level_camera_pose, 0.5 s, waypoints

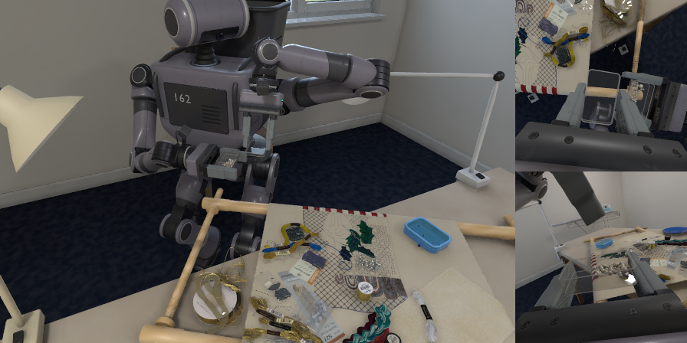R -53 451 709, 96 0 -27, -27 0 -96, 75. L 0 380 694, -10 94 -33, -97 -2 23, 45. Camera 628, 0 55 83, 100 0 0
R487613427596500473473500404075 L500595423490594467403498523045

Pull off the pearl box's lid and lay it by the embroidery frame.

R487613427596500473473500404065 L528602416494594466401499515035
